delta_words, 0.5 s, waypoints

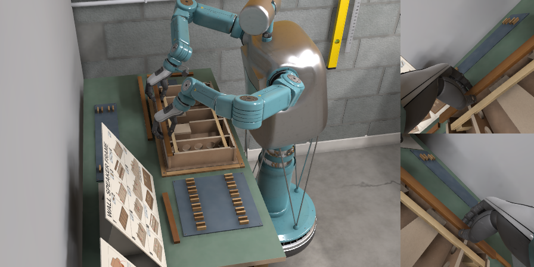R -169 1113 1689, 0 100 -1, -98 0 -21, 14, tips 14 32 124, 21 60 126, 4 60 125. L -122 1112 1445, 0 100 -1, 98 0 20, 13, tips 16 -33 124, 21 -61 125, 4 -61 125. Base. Camera 1197, 0 61 79, 100 -1 0

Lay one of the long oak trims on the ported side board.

R down 5 away 1 tipleft 2 close 14t502518494i499488496m500494497 L left 1 down 7 tipleft 2 close 13t502476491i499513495m500510496 B500500500
